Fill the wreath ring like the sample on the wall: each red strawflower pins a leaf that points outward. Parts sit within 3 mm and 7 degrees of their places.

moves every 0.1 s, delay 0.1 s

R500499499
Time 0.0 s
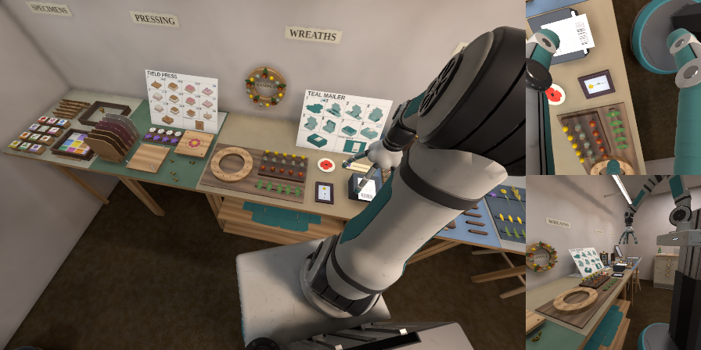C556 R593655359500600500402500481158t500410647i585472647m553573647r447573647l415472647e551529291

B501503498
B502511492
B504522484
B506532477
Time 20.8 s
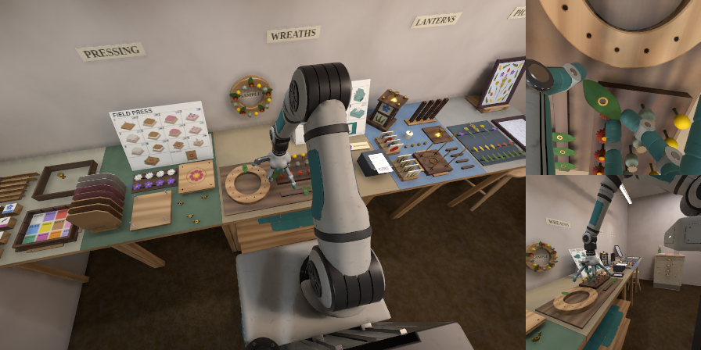C556 R513712401500600500568500573043t500444647i612464629m509513647r491513647l388464629e524567344

R479517512500522500500
R488518507501513500500
R495514502501506501500
R500508500
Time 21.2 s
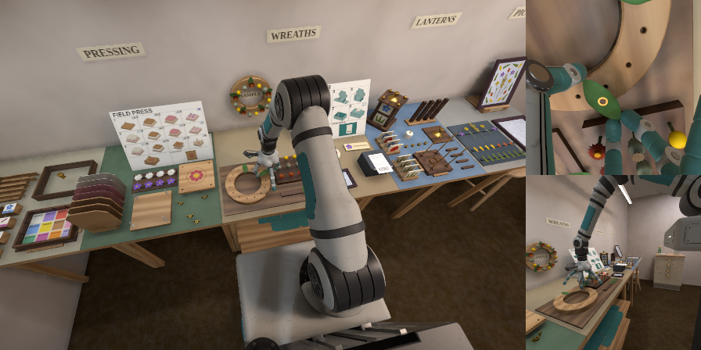C556 R504720406501600499586500550043t500444647i612464629m509513647r491513647l388464629e520575348

R502503499
R501500499500500500500
hold
hold
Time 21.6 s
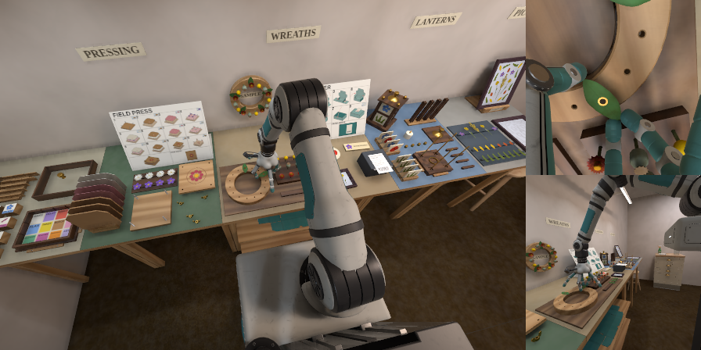C556 R504721406500600500587500550043t500444647i612464629m509513647r491513647l388464629e519576349

hold
R501502499
R501504499
R501504499
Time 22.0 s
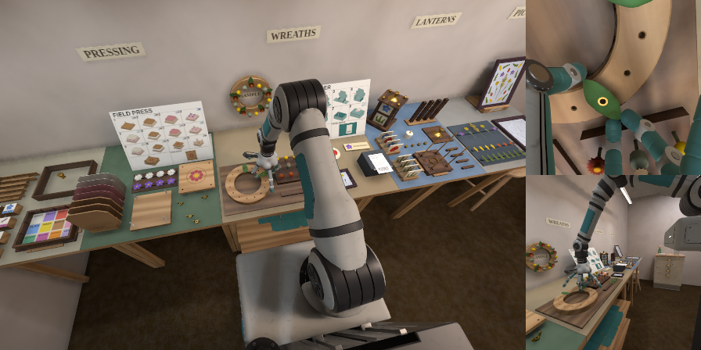C556 R504722406500600500587500550043t500444647i612464629m509513647r491513647l388464629e519576349

R501503499
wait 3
Rt500498500
hold
Rt500498500
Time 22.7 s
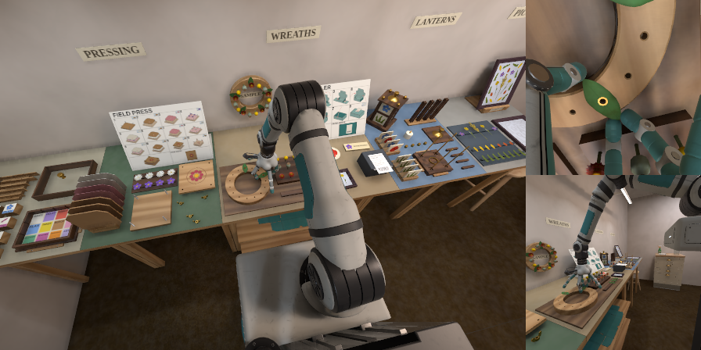C556 R504723406500600500587500550044t500443647i612464629m509513647r491513647l388464629e519577349

Rt500498500
Rt500498500
Rt500498500
Rt500498500
Rt500498500
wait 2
R502498500
R503495500
R503486499
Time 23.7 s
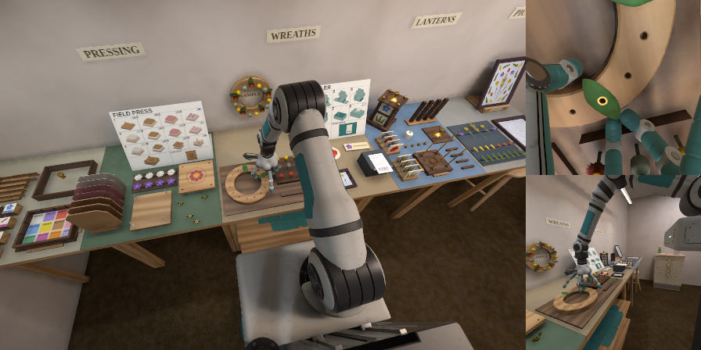C556 R504723406500600500587500550046t500439647i612464629m509513647r491513647l388464629e520577349

R505478497500497500500
R518477493500488500500
R532480488500478500500
R542488484500469500500
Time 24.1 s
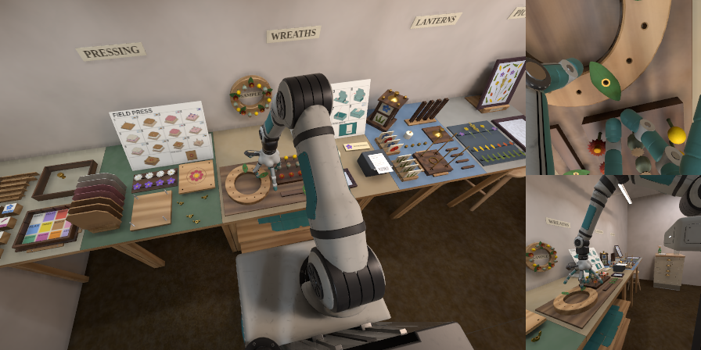C556 R510715404500600500580500561046t500439647i612464629m509513647r491513647l388464629e525568345

R547496481500462500500
R548500481500459500500
R547501482500458500500
R546503482500460500500
